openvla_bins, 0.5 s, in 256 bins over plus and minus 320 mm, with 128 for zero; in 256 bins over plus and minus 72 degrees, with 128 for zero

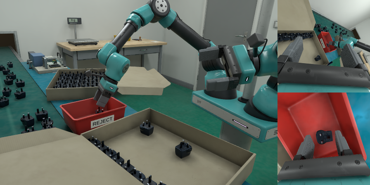R -179 39 961, -48 87 14, -39 -35 85, 53. L 182 -62 561, -98 13 16, -2 -82 57, 94. Camera 464, 3 -94 -34

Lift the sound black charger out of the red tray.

129 128 129 128 130 123 144 128 128 128 128 128 128 255
